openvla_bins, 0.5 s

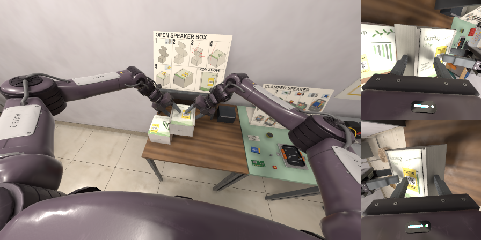R 66 -31 680, -60 43 68, 79 45 41, 63. L -36 -41 686, 60 54 59, 79 -29 -54, 64. Base. Head 10 52. Camera 746, 0 -61 -79

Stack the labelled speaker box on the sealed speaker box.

57 125 130 128 130 131 144 57 124 131 128 130 131 145 128 128 128 128 128
